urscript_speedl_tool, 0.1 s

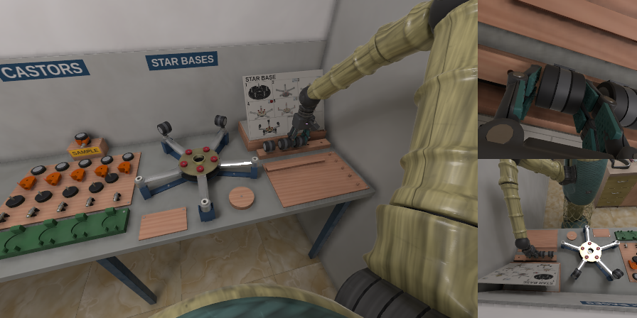R 287 562 768, -1 100 5, -97 0 -24, 56. Base. Head -24 42. Camera 625, 0 66 75, 100 0 0

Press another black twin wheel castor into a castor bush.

speedl(in_tool([-0.003, 0.001, -0.001, 0.00, 0.00, 0.00]), a=5)
rq_move(197)
set_base([0.000, 0.000, 0.00])
set_head([0.00, 0.00])
